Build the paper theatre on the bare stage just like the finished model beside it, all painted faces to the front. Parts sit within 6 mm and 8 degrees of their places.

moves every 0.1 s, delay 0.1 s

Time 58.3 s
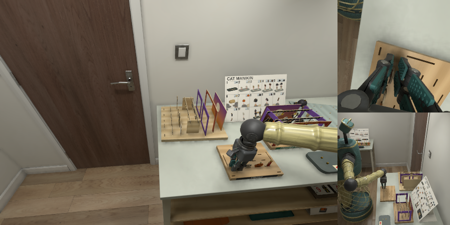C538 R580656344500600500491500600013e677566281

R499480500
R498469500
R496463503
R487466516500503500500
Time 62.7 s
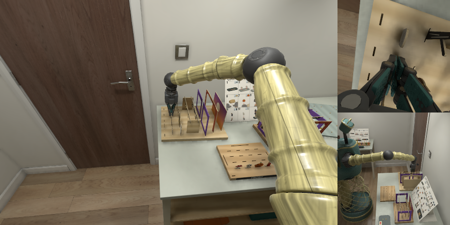C538 R505653443500600500600500504003e575544361

R500498500
R500492500e503498499
R500483500e504494498
R500470500e505486495
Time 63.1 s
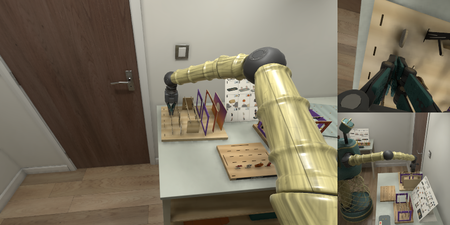C538 R506650443500600500600500504003e576544360

R500459499e504479493
R499451499e504476491
R500449499e504476491
R503452497e507477490
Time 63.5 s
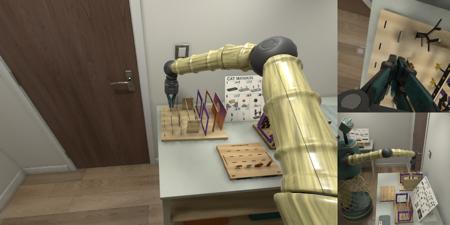C538 R506630443500600500600500504003e579534357

R509460492500499500500e512478489
R521470483500495500500e526480485
R533478474499491500500e540482481
R540484469499488500500e548486478
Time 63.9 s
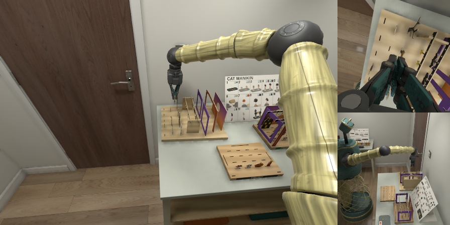C538 R514617437500600501599500511003e590524350

R542486468499484500500e549489476
R541486467499482499500e549493475
R541486467499481499500
R541486467499480500500
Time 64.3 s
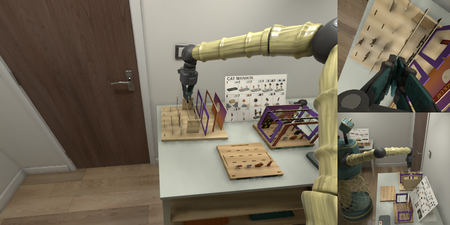C538 R532611423500600501593499536003e611520339

R541488467499480500500
R542491467499480499500e547505470
R542496466499480499500e547511469
R543499466499480500500e546513467
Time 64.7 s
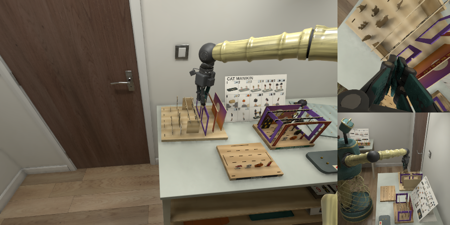C538 R552607407500600501576499565003e632522325

R544501466499480500500e545516466
R542504467499480499500e543519466
R541510467499480499500e540522466
R540517468499481499500e538527467
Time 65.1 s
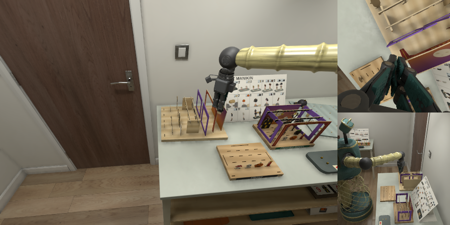C538 R568609394500600501557499582003e651530310

R539522469499482499500e536531468
R538525470499482500500e534533466
R538525470499482500500e533537464
R538525469499482499500e531541463
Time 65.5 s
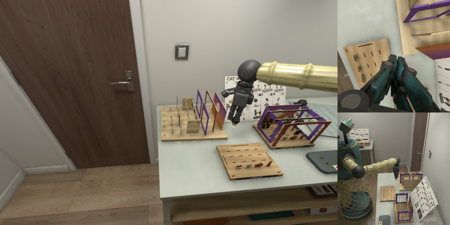C538 R584619381499600500533500594003e667545295

R538524469500482499500
R538525470499482499500
R538525470499482499500
R537525470499484500500
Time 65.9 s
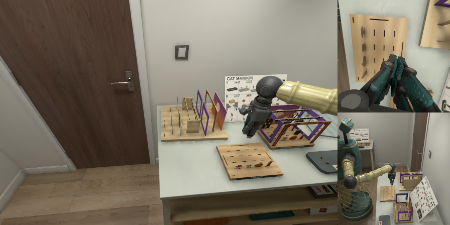C538 R601629368500600500507500600003e678565277

R536525470500487500500
R533528473500491499500
R527531478500494499500
R516528487499497499500
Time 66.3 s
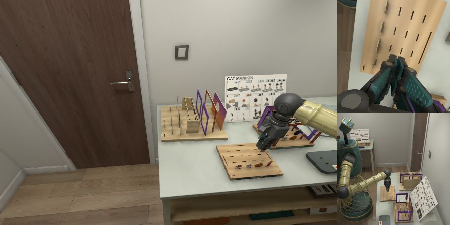C538 R614641357499600501492499600003e683590258

R506521495
R501512499
R499506500
hold
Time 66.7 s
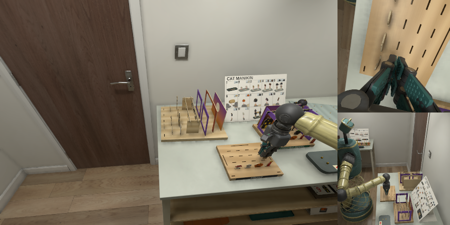C538 R616648356500600500491500600003e683592256

R499500500
hold
hold
hold
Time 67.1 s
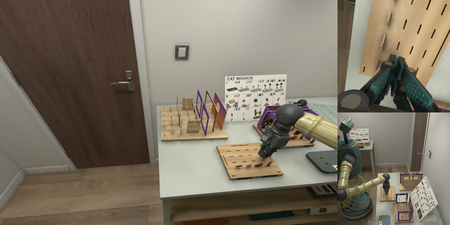C538 R616648356500600500491500600003e683592256

R500502500
R500504500
R500505499
R500505499
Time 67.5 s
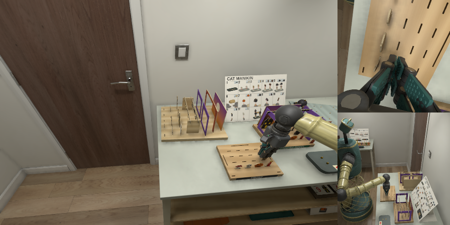C538 R617650356500600500491500600003e683592256

R499505500
R499505500
R499507500
R500500500
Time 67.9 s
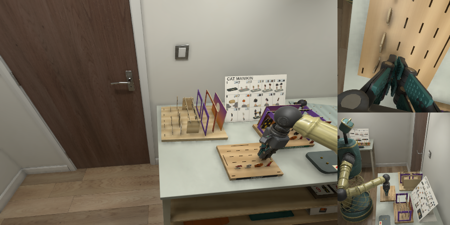C538 R617651356501600500491500600003e683591257

hold
hold
hold
hold
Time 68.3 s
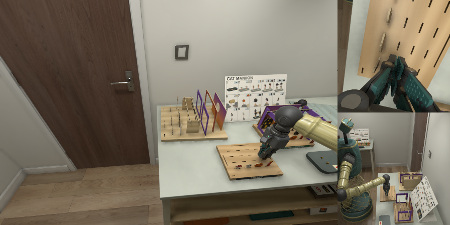C538 R617650356500600500491500600003e683592256

hold
hold
R499499499500499500500
hold
R499501499
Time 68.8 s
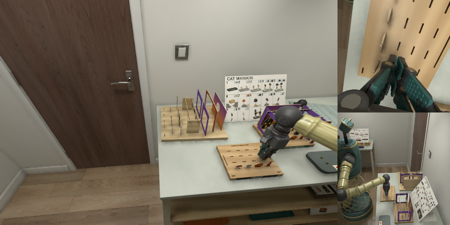C538 R617650356500600500490500600003e683592256

R499503500
R499504500
R500506500
R500500500500500500500
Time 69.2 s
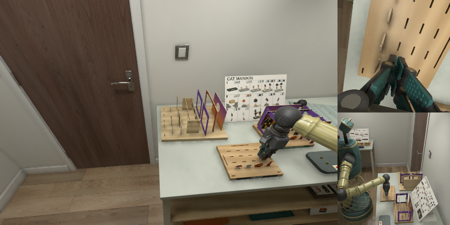C538 R617651356501600500490500600003e683592257

hold
hold
hold
hold
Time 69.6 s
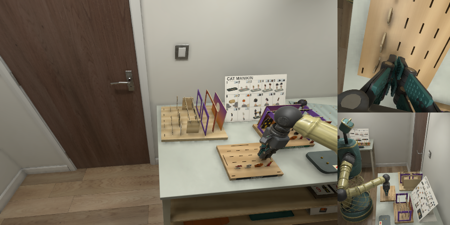C538 R617651356501600500490500600003e683592256

hold
R499500500500500501500
R499499500
hold
R499500500
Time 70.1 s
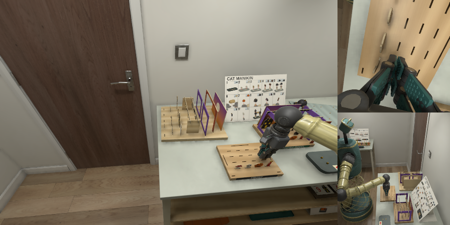C538 R617650356500600500490500600003e683592256

R499502500
R499504499
R499506499
R500500500500500500500
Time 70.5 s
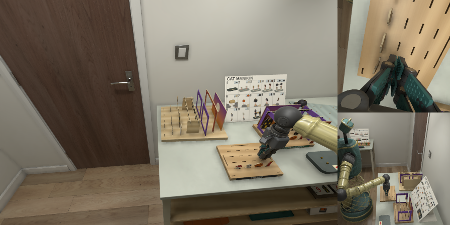C538 R617651356501600501490500600003e683592257

hold
hold
hold
hold
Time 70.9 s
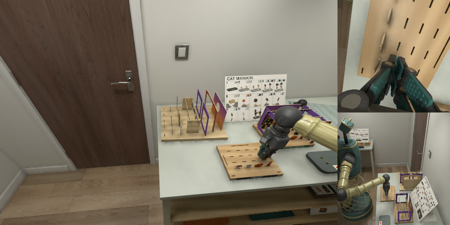C538 R617651356501600500490500600003e683592256

hold
hold
R499500500500500501500
R499501499
hold
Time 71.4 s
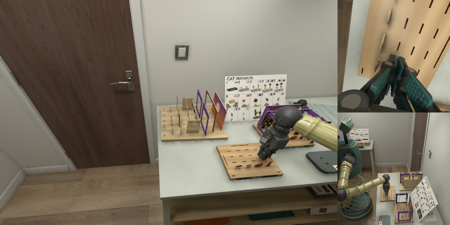C538 R617651356500600500490500600003e683592256

R499502500
hold
hold
R500502499
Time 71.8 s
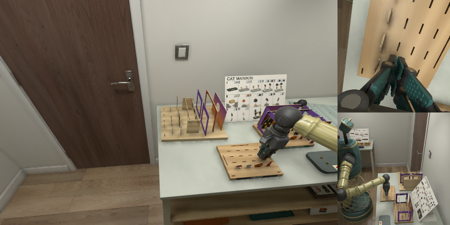C538 R617651356500600500490500600003e683592256

hold
R500502500
R500502499
R500502498
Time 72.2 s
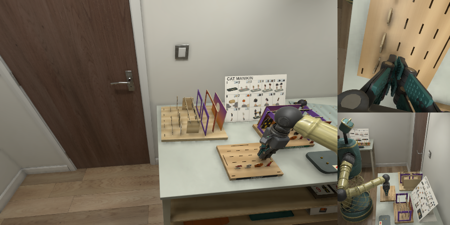C538 R617651356500600501490499600003e683592256

R499502498
R499502499
R498502500
R498502501
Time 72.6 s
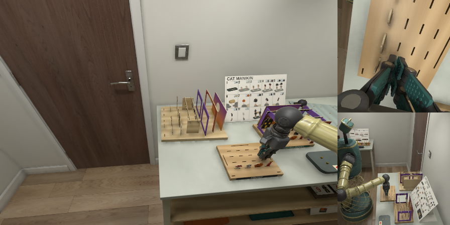C538 R616651356501600501490499600003e683592256

R499502501
R500502501
R500502502
R501502502
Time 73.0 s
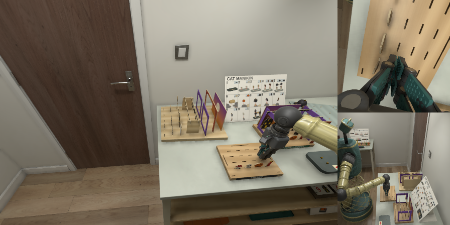C538 R616651356500600500491500600003e683591257

R502502501500500500500
hold
R502502500
R502502499
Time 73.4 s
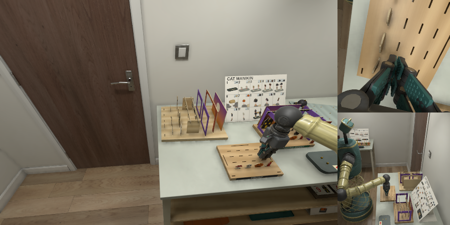C538 R617651356500600500491500600003e683592256

R502502498
R501502498
R500502497
R499502497
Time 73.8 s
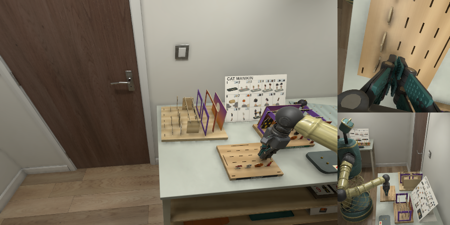C538 R617651355500600501490499600003e683593255

R498502498
R497502498
R496502498
R496502497
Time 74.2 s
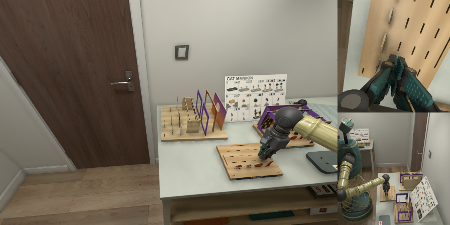C538 R616651355501600501490499600003e683592255

R497502498
R498502499
R498502500
R499501498
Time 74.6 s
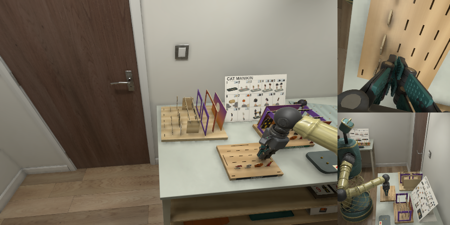C538 R616651355500600500490500600003e683592256

R499501498
R499501499
R499502500500500500500
hold
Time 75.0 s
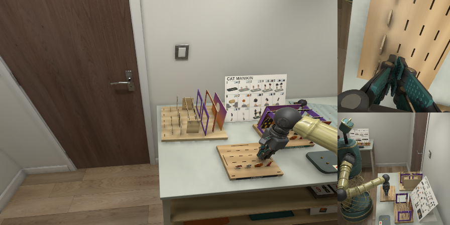C538 R616652355500600501490499600003e683592256

R500501499501500500500
R500501499
hold
R499502500
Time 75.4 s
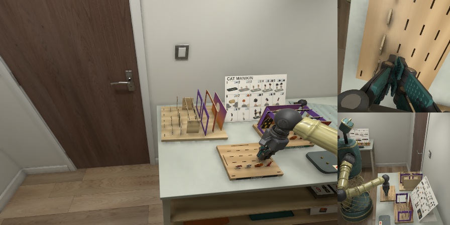C538 R616652355500600502490498600003e683593255

R499502500500500500500
R499502500
R500501500501500500500
R500502500
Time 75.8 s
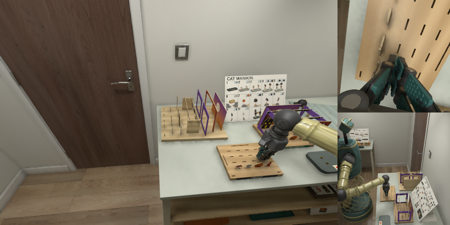C538 R616653355500600502490498600003e683593255

R499502500
R499502500
R499502500
hold
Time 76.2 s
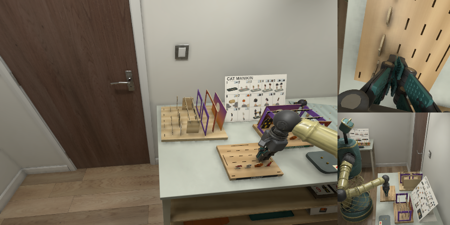C538 R616654356501600503490497600003e683593255

R499503500
hold
R500504499
R500503499499500500500
hold
R500502500
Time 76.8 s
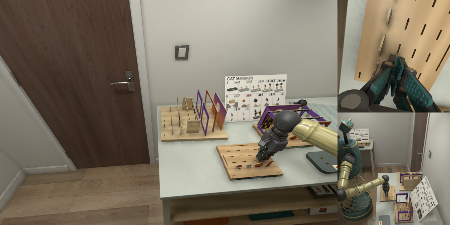C538 R616654356501600502490498600003e683593256

R500500500
hold
hold
hold
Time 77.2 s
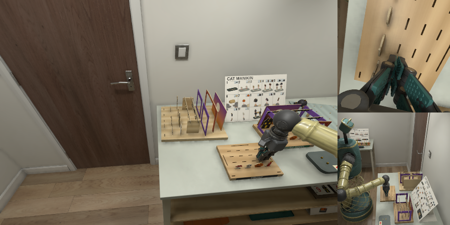C538 R616654355500600502490498600003e683593255

hold
R499500500500500500510
R499500500500500500507
hold
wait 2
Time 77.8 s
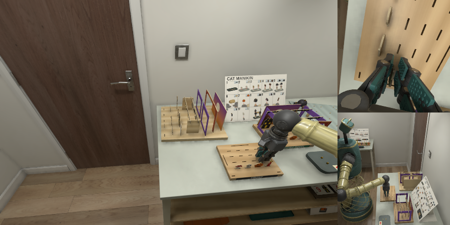C538 R616654355500600502490498600013e683592256

R500493499
R500484499499500500500
R499472500
R498462501499500500500
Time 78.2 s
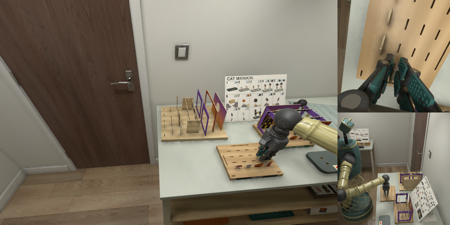C538 R616650355500600501490499600013e683592256

R489462506499502500500
R478469513499504500500
R467475521500508499500
R459478525500512499500
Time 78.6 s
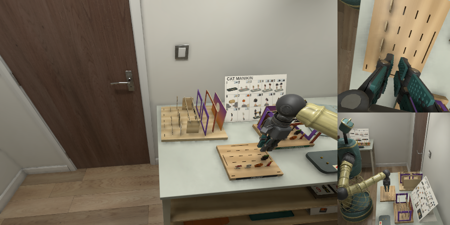C538 R610635359500600500495500600013e681579266

R456479527500516500500
R455480527500519501500
R456481527500521501500
R457481527501521501500
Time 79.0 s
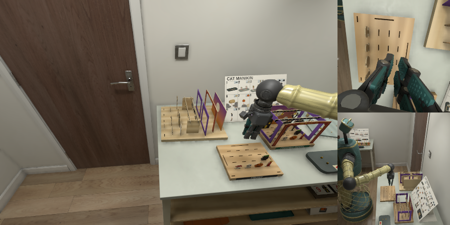C538 R592626371501600500520500598013e672553288

R457481527501520500500
R456481527501521500500
R456483527501521501500e465468538
R456487527501521501500e464474537
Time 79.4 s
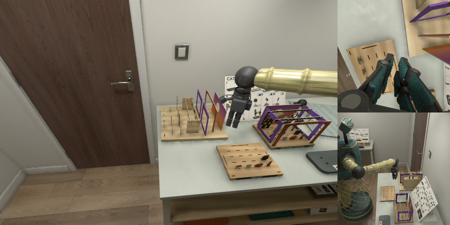C538 R573618382501600500549499587013e657535305

R456492529501521501500
R454497529500522501500
R453499530501522501500e455481537
R454501529501522500500e456487535
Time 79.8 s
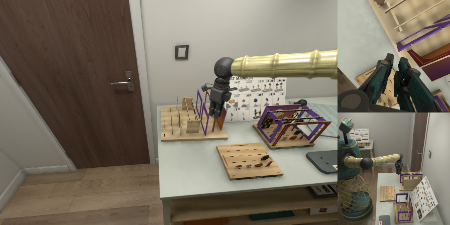C538 R554616395501600499574500568013e638525321

R455503529501522500500e455489533
R455507529501522501500e454492532
R455510528501521501500e454495530
R455511528501521500500e453499529
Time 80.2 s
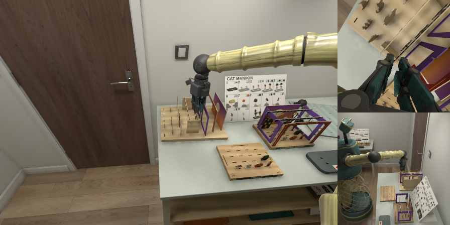C538 R535618407501600500591500541013e618522335

R456512528501520500500
R456513529501519501500
R458516527501516501500
R462519525501511500500e459513522
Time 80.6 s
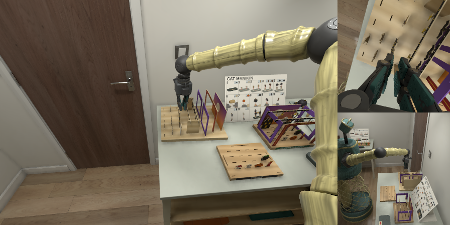C538 R516623419501600499599500513013e597523347

R474526517501506500500e472518518
R488533509501503501500e485518513
R498532503e495515508
R501524501e499512505
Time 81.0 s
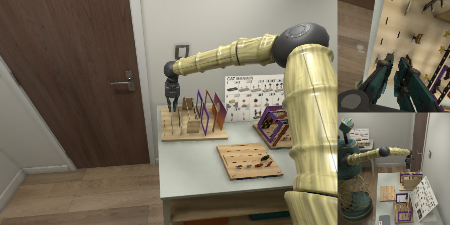C538 R506635425501600499600499505013e588530353

R500514500e500507503
R500505500e500502501
Re501500500
hold
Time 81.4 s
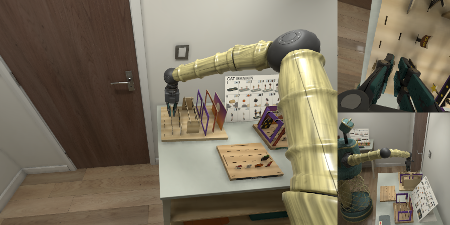C538 R506640425500600500600500505013e588532354

hold
R500506500
R500513500
R500522500
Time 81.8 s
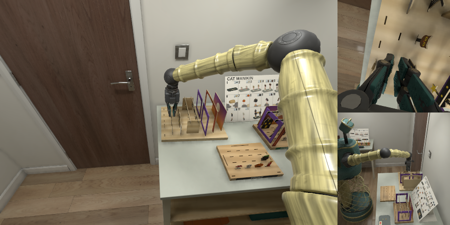C538 R506641425500600500600500505013e587533354

R500528500e497515506
R499524500e498514505
R499515500e499509503
R500507499
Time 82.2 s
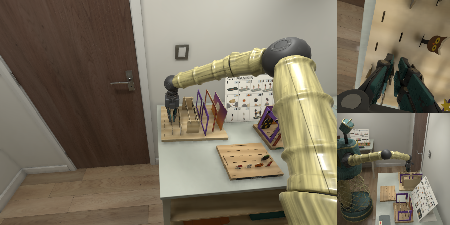C538 R506651425500600500600500505013e586538356

R500502499500500500487
hold
hold
hold
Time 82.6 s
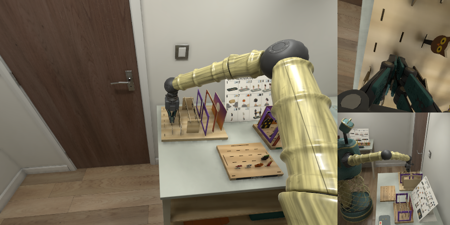C538 R506653425500600500600500505003e586538356

hold
R500494500
R500485500
R500472500
R500460499e505481492
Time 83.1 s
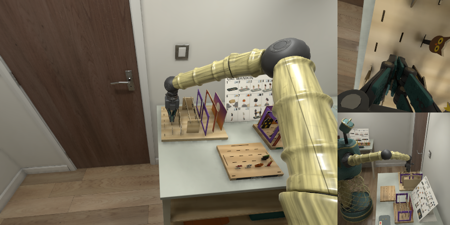C538 R506648425500600500600500505003e587534355

R499452499e506478490
R500449499e506477489
R502452497e508478488
R506458494500499500500e512481487
